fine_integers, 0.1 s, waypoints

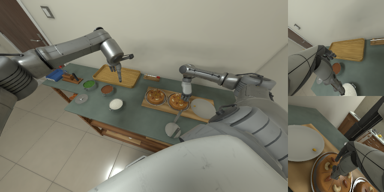R 400 -551 875, 4 -3 -100, -85 52 -5, 6, tips 17 35 122, 18 67 124, 7 47 80, -11 43 71. L 664 -121 1089, 0 0 -100, -100 0 0, 104, tips 9 10 133, 25 -112 135, 7 -113 135, -11 -113 131. Base. Camera 125 -38 1504, 56 -29 -78, -46 -89 0
39966,-55088,87488,-15223,27242,-647,587,1705,3472,12234,1830,6696,12431,687,4662,8029,-1054,4349,7118,66402,-12145,108920,22209,-22207,-54,10370,877,991,13309,2490,-11247,13484,651,-11256,13531,-1137,-11320,13130,0,0,0

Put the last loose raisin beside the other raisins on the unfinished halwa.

37497,-57028,88063,-15192,27183,-732,682,1717,3349,12237,1824,6713,12426,689,4683,7996,-1057,4358,7061,66343,-12149,109052,22216,-22213,-22,10370,877,991,13309,2492,-11246,13485,651,-11256,13531,-1137,-11320,13130,1,11,6
